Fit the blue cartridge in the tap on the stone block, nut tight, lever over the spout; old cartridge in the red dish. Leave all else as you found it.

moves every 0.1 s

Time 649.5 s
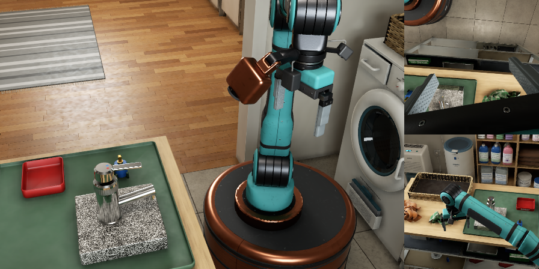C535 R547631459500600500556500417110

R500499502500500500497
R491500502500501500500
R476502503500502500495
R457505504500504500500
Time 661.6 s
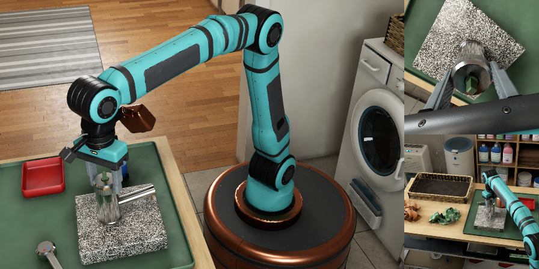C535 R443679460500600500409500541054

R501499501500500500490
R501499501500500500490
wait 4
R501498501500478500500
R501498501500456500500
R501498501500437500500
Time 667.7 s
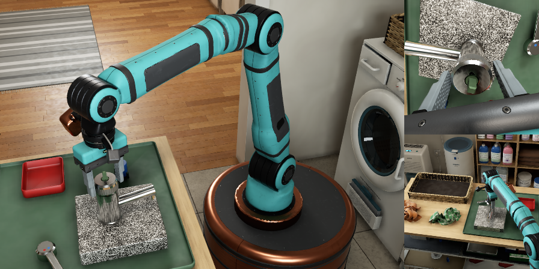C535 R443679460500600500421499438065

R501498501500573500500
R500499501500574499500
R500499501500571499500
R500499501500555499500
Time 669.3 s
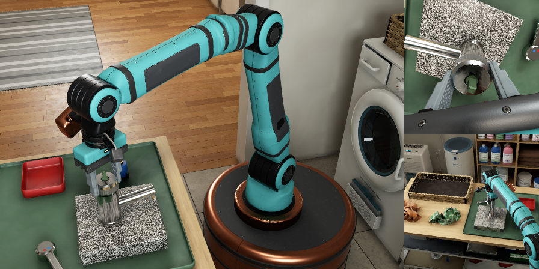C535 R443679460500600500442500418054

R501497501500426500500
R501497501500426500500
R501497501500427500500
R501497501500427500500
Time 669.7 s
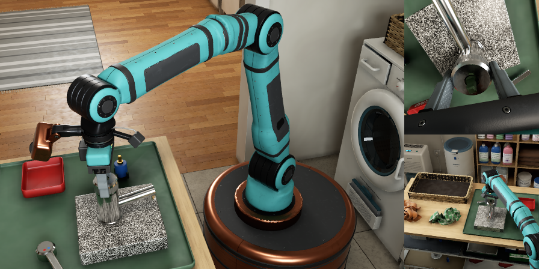C535 R443679460500600500519500402054

R501497501500426500500
R501497501500426500500
R501497501500426500500
R501497501500427500500
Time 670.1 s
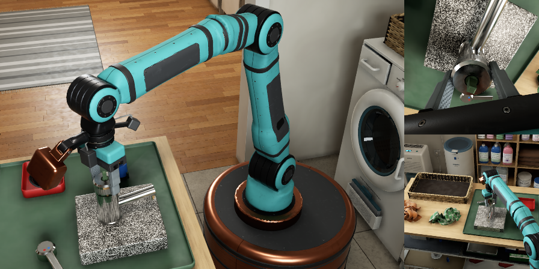C535 R443679460500600500584500445054

R501496501500427500500
R501496501500426500500
R501496501500426500500
R501496501500426500500
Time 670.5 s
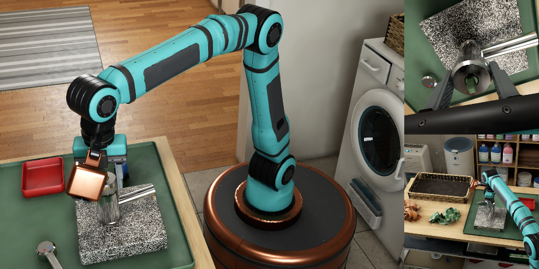C535 R443678460500600500598500522054

R501496501500426500500
R501496501500427500500
R501496501500430500500
R501496501500449500500
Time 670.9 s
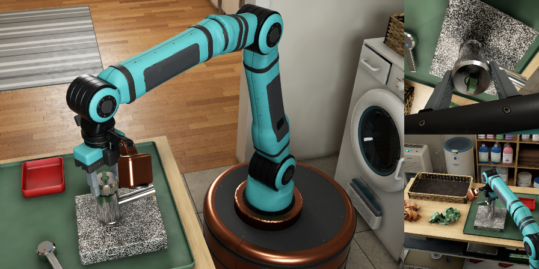C535 R443678460500600500553500585054

R501496501500470500500
hold
hold
hold
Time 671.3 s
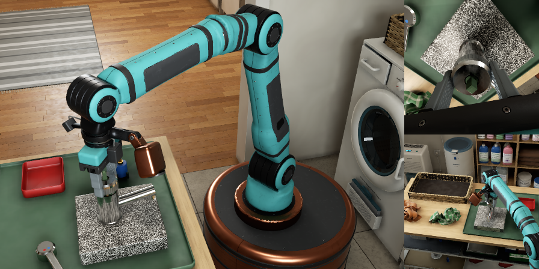C535 R443678460500600500529500596054

hold
R501499501
hold
hold
hold
R500499501500500500500
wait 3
R501499501500504500511
R501498501500522500500
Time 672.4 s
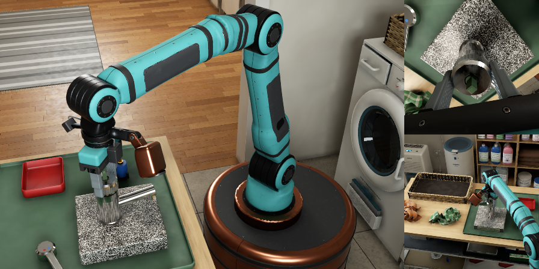C535 R443678460500600500529500596060

R501496501500542500500
R500496501500559500500
R500497502500568500500
R500498502500572500500
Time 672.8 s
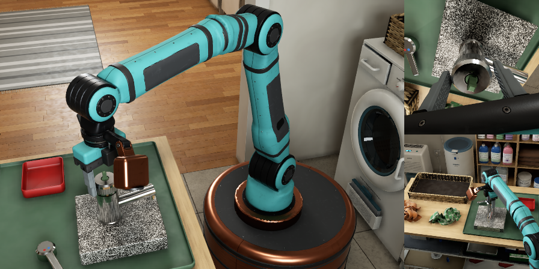C535 R443678460500600500573499568065

R501499502500573501500
R501499501500574501500
R501499501500574501500
R500499501499574501500
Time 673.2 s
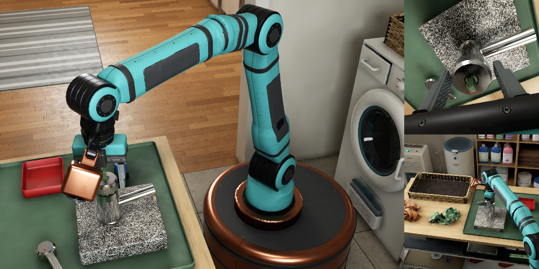C535 R443678460500600500600500495065

R500499501500573501500
R500499501500573501500
R501499501500573500500
R501499501500574500500
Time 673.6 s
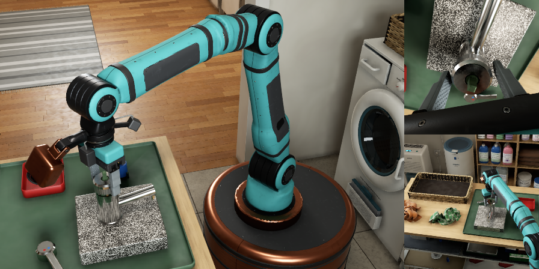C535 R443678460500600500566500425065

R501499501500574500500
R500499501500574501500
R500499501500573501500
R501499501500573500500
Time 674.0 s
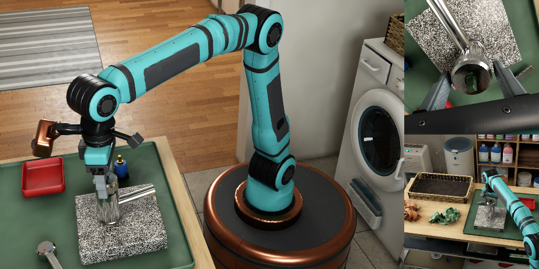C535 R443678460500600500492500400065

R501499501500573500500
R501499501500574500500
R500499501501574500500
R500499501501574500500
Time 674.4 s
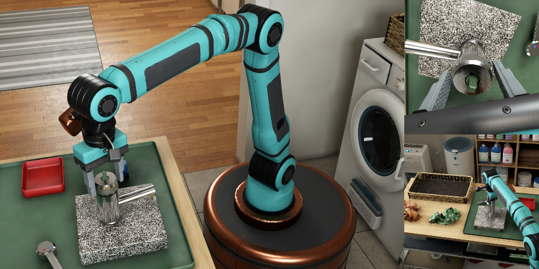C535 R443678460499600500423499437065

R500499501500573499500
R501499501500573500500
R501498502500571500500
R501498502500557500500
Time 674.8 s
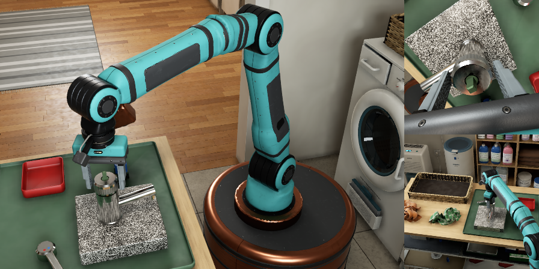C535 R443678460500600500401500511065

R500499501500538500460
R500499501500517500460
R500499501500500499460
R500499501500476499490
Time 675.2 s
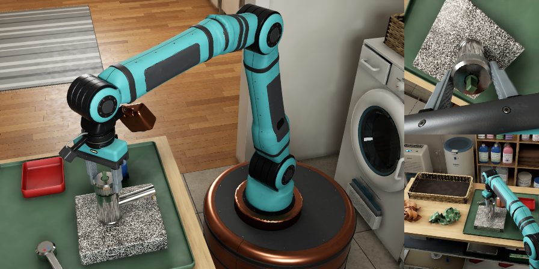C535 R443678460500600501409500541053

R500499501500454499490
R500498501499438500490
R501498501499430500500
R501498501500428499500
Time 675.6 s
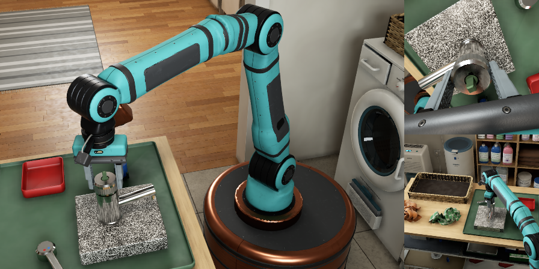C535 R443678460500600501401500486053

R501498501500427499500
R501498501500427499500
R501498501500426499500
R501498501500426499500
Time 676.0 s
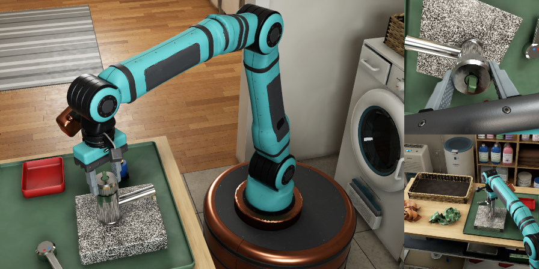C535 R443678460499600500441500419053

R501498501500426499500
R501498501500427499500
R501497501500427500500
R501497501500427500500
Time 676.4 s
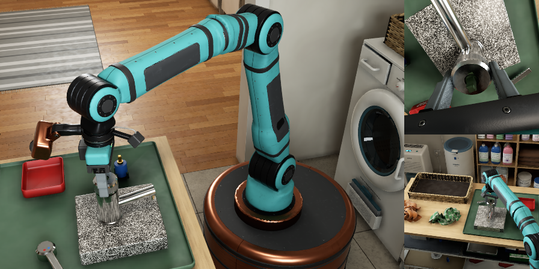C535 R443678460500600500517500401053

R501497502500426500500
R501497502500426500500
R501497502500426500500
R501497502500426500500
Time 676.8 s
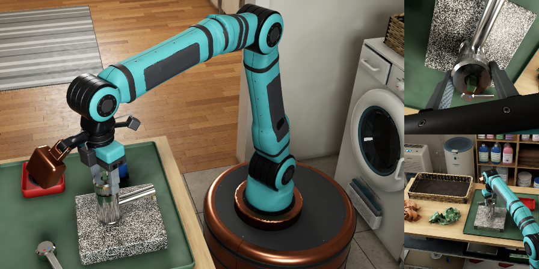C535 R443678459500600499583500444053

R501497502500427500500
R501497502500427500500
R501497502500427500500
R501497502500426500500
